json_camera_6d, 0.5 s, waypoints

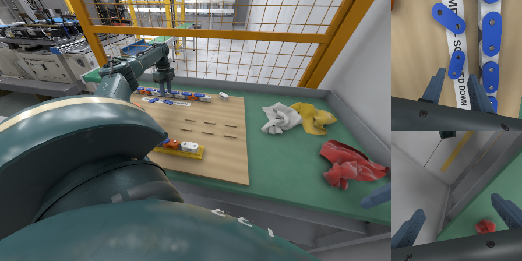R 366 167 230, 0 72 69, -64 -53 55, 110. L -160 -209 766, -1 72 70, 53 -58 61, 38. Base. Head 50 44. Camera 457, 0 -72 -70
{"right": {"position": [0.366, 0.167, 0.230], "rotation": [-0.768, 0.444, -0.462, -0.641, -0.534, 0.552], "gripper": 0.110}, "left": {"position": [-0.160, -0.209, 0.766], "rotation": [-0.847, -0.378, 0.374, 0.532, -0.584, 0.613], "gripper": 0.038}, "base": [0.000, 0.000, 0.000], "head": [0.874, 0.768]}

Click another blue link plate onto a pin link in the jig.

{"right": {"position": [0.366, 0.167, 0.230], "rotation": [-0.768, 0.444, -0.462, -0.641, -0.534, 0.552], "gripper": 0.110}, "left": {"position": [-0.159, -0.170, 0.801], "rotation": [-0.847, -0.373, 0.379, 0.532, -0.586, 0.611], "gripper": 0.038}, "base": [0.000, 0.000, 0.000], "head": [0.873, 0.768]}
